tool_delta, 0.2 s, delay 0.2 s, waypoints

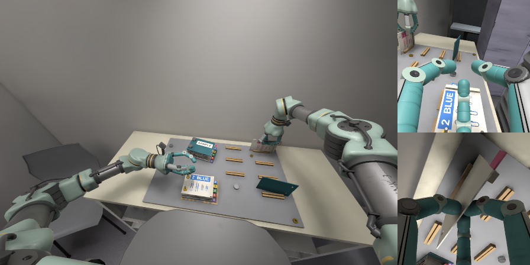R 377 537 511, 1 100 3, -14 3 -99, 4, tips 0 -12 133, 6 4 134, -10 5 133. L -27 460 311, 99 0 -15, -11 -64 -76, 24, tips 0 20 147, 17 -10 147, -18 -10 147. Base. Camera 629, 0 67 75, 100 0 0

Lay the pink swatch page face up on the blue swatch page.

R457539467485500500509t500521484i479487475m525486476 L500500500500500500501i501500500m500500500 B500500500
